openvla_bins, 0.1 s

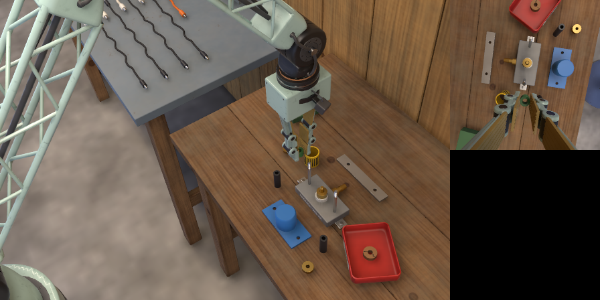R 182 -5 1287, 12 63 77, -85 47 -25, 21. Camera 1140, -12 -64 -76

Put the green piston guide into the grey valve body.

137 138 119 128 128 128 16
